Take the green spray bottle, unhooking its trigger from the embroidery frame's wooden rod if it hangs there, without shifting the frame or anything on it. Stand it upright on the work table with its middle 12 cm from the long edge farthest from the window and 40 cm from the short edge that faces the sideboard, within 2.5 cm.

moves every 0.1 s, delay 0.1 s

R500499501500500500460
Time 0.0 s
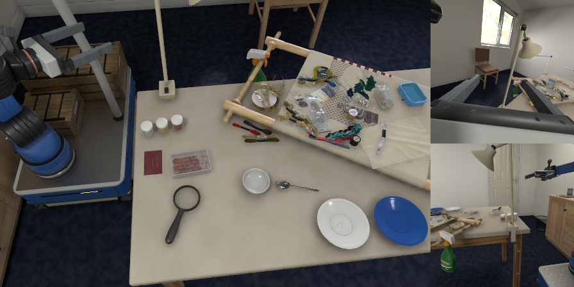C558 R418640429567516572574496432128

R503501505500501501460
R506504512500502502460
R510508521501503503500
R513511529502504504460
R517514536502505505477
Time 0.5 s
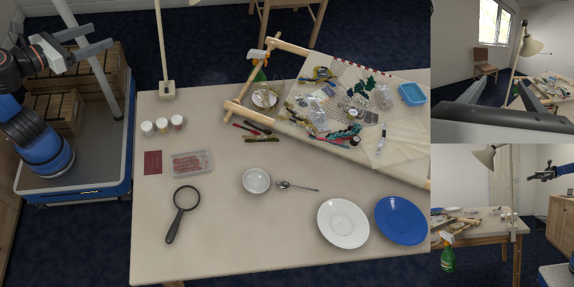C558 R421643435569518570571499430075

R520517541502507506500
R522519543502507507500
R522519544503507506500
R524519543503508506500
R525520542502508507500
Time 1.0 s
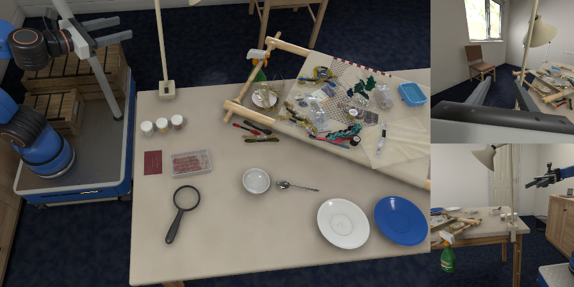C558 R432653457575522562562510422065

R527520541502508507500
R529520541502508506500
R532521540502508506500
R535521538502509506500
R537521536502509506500
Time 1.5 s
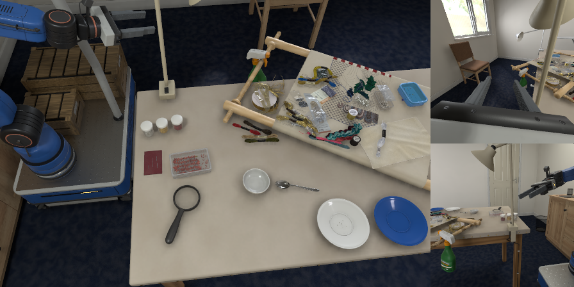C558 R447664478580530551548519414065

R539520533501509506500
R542520530501509506500
R544520526501509505500
R546519522501508505500
R548517517501507504500
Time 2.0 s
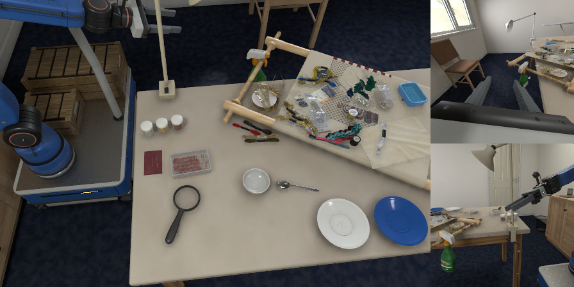C558 R469676494585538538530525408065

R550515512501507503500
R551513507501506503500
R552511503501506502500
R553508499500507501500
R553506496499509501500
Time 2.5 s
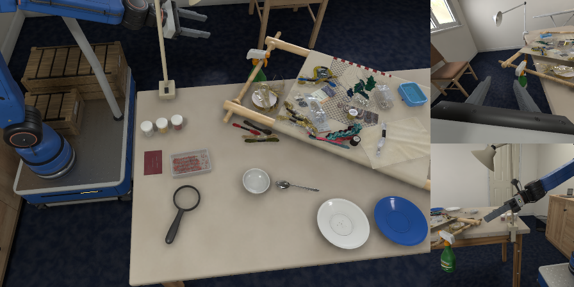C558 R497686499586542528517528406065

R553503493497512502500
R551500492496514503500
R544498493494516504500
R537496493493517504500
R531496493492517504500
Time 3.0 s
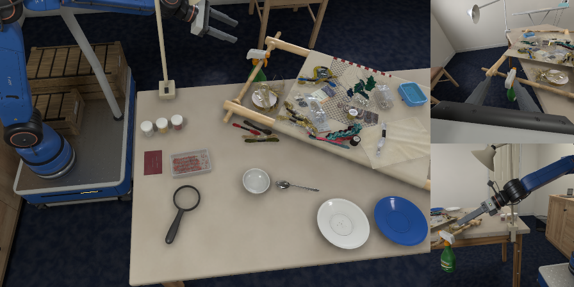C558 R524688496587549503492521403065

R526499492492516505500
R522502494492515505500
R518505494493514505500
R514508494494512505500
R510508495495509504500
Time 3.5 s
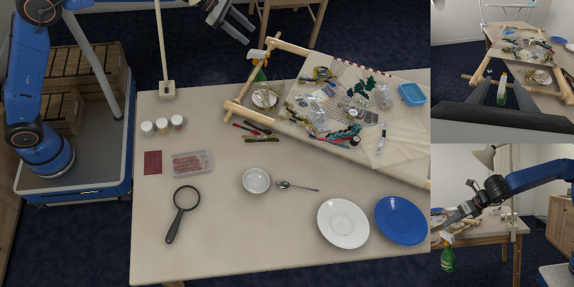C558 R537690492578556473464506407065

R506507496496507502500
R503505498497505501500
R501502500
hold
hold
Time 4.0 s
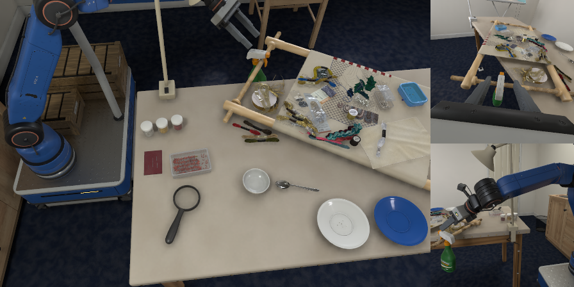C558 R540694491573557463455500411065

hold
hold
hold
R499496500
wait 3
R503505499
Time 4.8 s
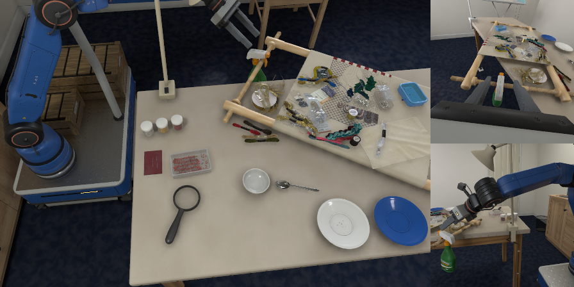C558 R539694491573557463455500411065

R507513498500500500483
R510519497
R510521497
R509522496
R508520496
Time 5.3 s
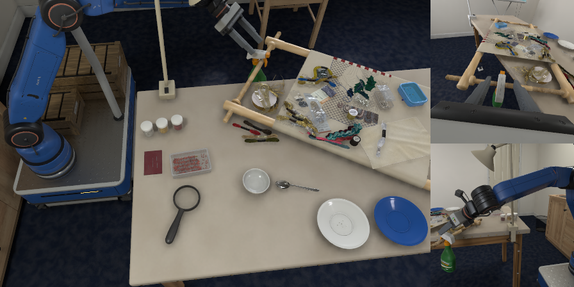C558 R544702489573557463455500411054

R506516497
R504511498
R501504499
hold
hold
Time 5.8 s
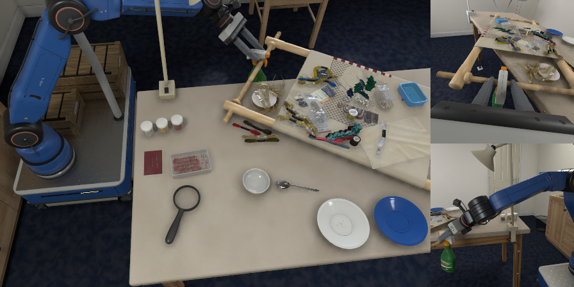C558 R547710488573557463455500411048

R499498501500500500460
R499498501500500500460
R499498500500500500460
hold
R499498500500500500477
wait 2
R500497500501500502500
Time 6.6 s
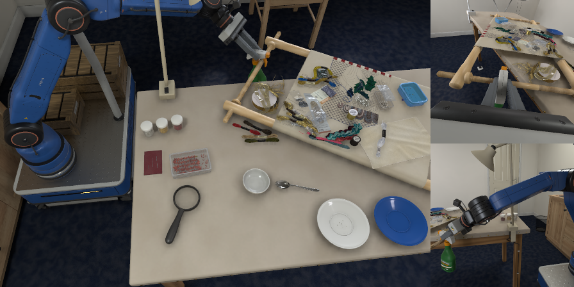C558 R547710488573557463455500410024

R500495500502500503500
R500495500502500505500
R500495500502500505500
R501495499503501505500
R501494499503501505500
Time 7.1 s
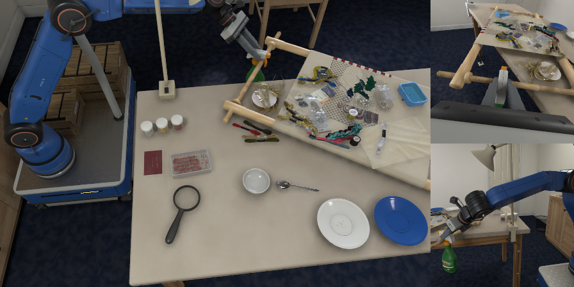C558 R547710488569564466456500410024

R501494499503500505500
R500494500502500505500
R500493500501500503500
R500493501501500501500
hold
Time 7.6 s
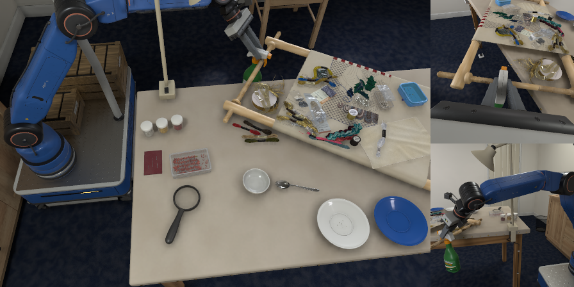C558 R548709487561573469455500411024

R499495501500500500500
hold
hold
R499492501
R499486501499500499500
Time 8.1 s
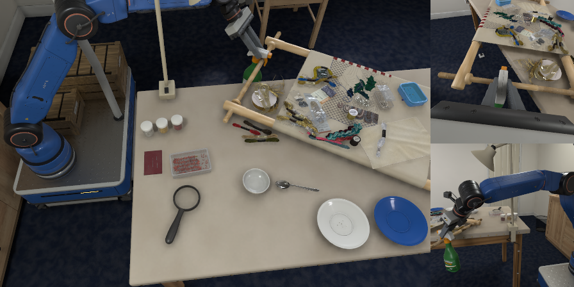C558 R548708487561573470455500410024

R497484502499500498500
R495483503499500497500
R493484503
R491487504499500498500
R487491507
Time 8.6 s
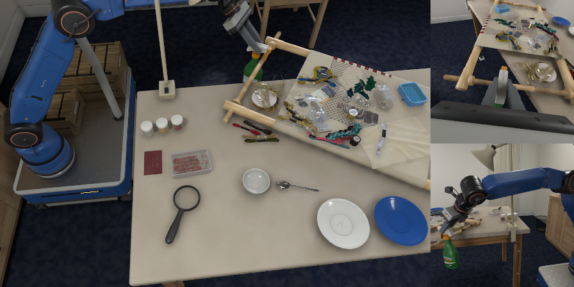C558 R546701488563571469455500411024

R483493510499500498500
R478494511500496498500
R473496512501492496500
R466497512501488494500
R460499513501485493500
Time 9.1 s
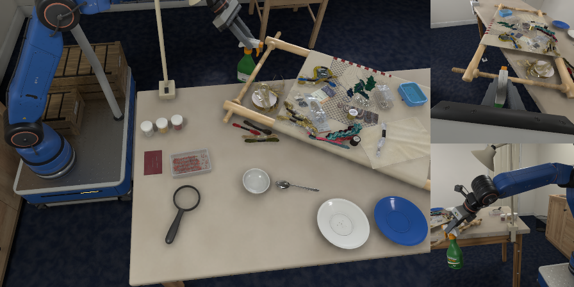C558 R537699492569567472461502408024

R456499511501483493500
R455499509501483493500
R455498507501483493500
R453497506500482494500
R450494505499482494500
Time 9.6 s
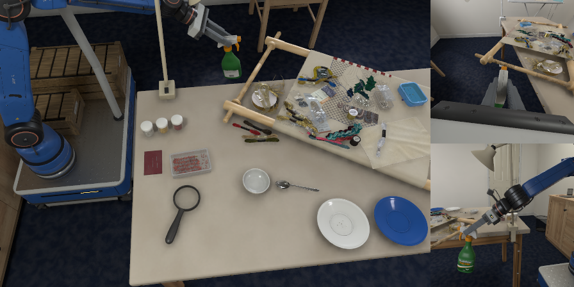C558 R515700498583556498491509401024

R448491505498483494500
R452490503498485495500
R459488501499487496500
R462486500499489497500
R457481498498488498500
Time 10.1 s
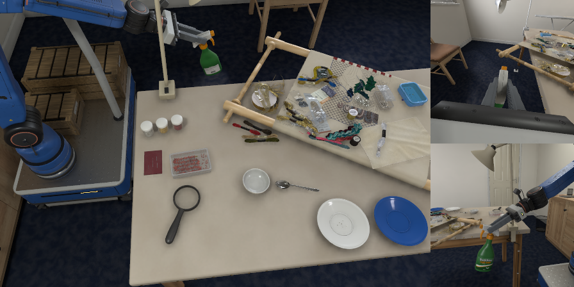C558 R490697499585548523522508403024

R453475496498487498500
R459474494498489498500
R469476493498493500500
R476477493498494500500
R473473491498494500500
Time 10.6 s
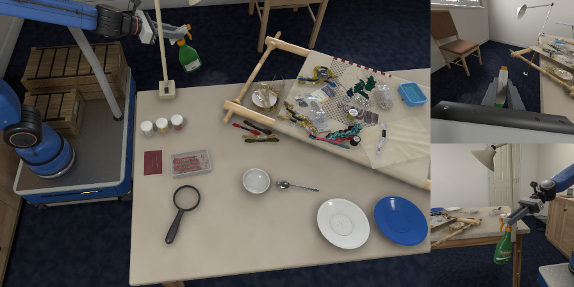C558 R468690496579548538542505409024

R467467487498493501500
R463462481498493502500
R464459477498495503500
R468458474498496503500
R472458471499498503500
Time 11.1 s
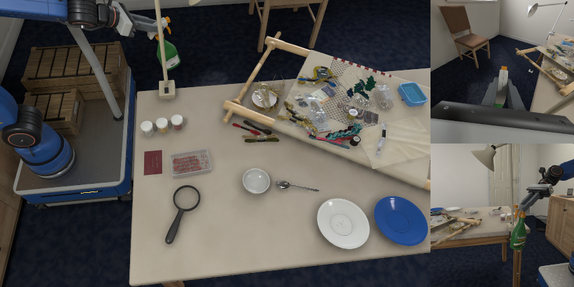C558 R450675486570555545552504415024

R475458468499499503500
R479458465499500503500
R484459462499502503500
R488461460499503503500
R493463456499504502500
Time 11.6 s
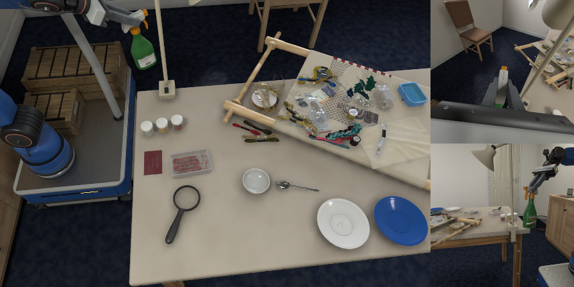C558 R436655468563564545553506416024

R500465453499505501500
R506469451498505501500
R512473449498506501500
R518477448498506500500
R524480448498507499500
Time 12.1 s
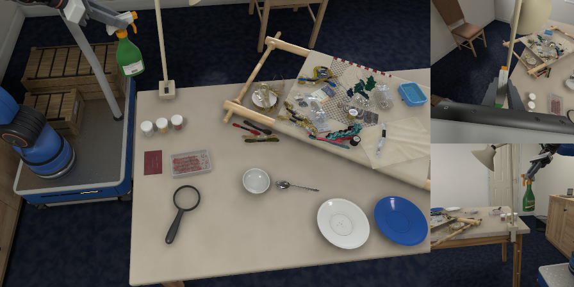C558 R436639442562569537546506412024

R528483449498507499500
R530485450498507499500
R532487450498507499500
R534490451499507499500
R536491452499507499500
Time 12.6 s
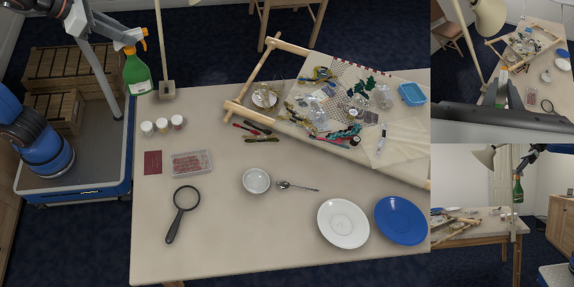C558 R449632415565571527536502407024

R537493453499507499500
R538494453499507499500
R539495454499507498500
R539496454499507498500
R538497455499507498500
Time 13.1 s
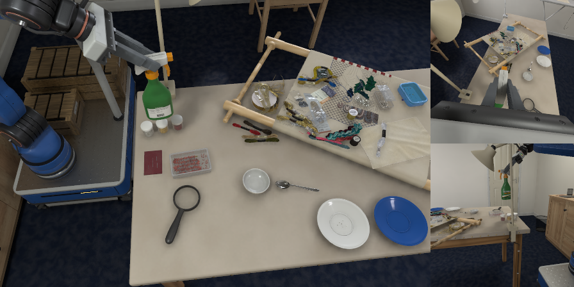C558 R469631389568571517524500403024

R539498455499506499500
R539499457498506499500
R540501457498507498500
R539502458498507498500
R538503458499507498500
